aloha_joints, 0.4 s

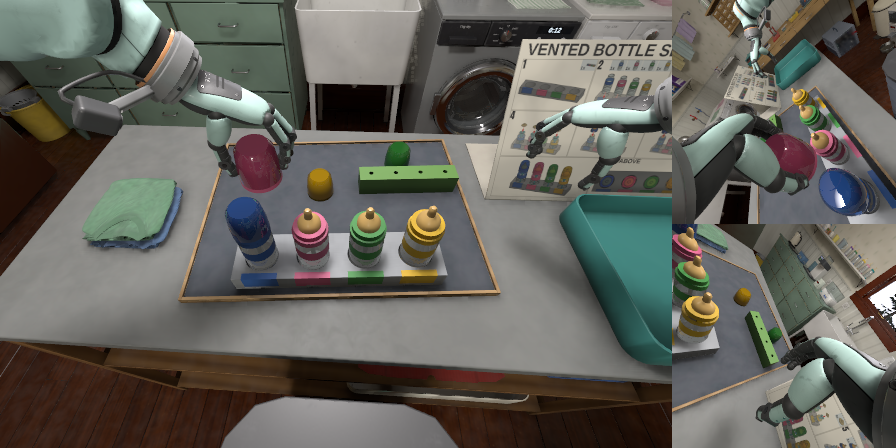R joints 63 95 -39 119 118 -70 29, 469 -282 214, 0 0 -100, 82 57 0, 63, tips 12 2 104, 18 77 105, 3 77 105. L joints 108 81 -79 121 134 -62 8, 420 121 244, 0 0 -100, -33 95 1, 48, tips 13 -9 105, 17 -70 105, 3 -70 105. Torso joints 218. Base. Head 3 45. Camera 153 4 491, 59 4 -81, 6 -100 -1
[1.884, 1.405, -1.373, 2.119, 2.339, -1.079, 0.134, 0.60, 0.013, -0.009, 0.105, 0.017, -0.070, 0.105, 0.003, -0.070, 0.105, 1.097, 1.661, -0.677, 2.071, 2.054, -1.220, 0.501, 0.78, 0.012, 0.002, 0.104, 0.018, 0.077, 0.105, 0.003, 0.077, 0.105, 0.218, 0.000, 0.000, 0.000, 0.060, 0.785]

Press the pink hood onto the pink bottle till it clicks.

[1.877, 1.247, -1.405, 2.138, 2.242, -0.982, 0.119, 0.41, 0.014, -0.025, 0.102, 0.017, -0.059, 0.104, 0.003, -0.064, 0.104, 1.098, 1.663, -0.676, 2.073, 2.056, -1.219, 0.502, 0.78, 0.011, 0.001, 0.104, 0.018, 0.076, 0.105, 0.003, 0.078, 0.105, 0.217, 0.000, 0.000, 0.000, 0.059, 0.785]
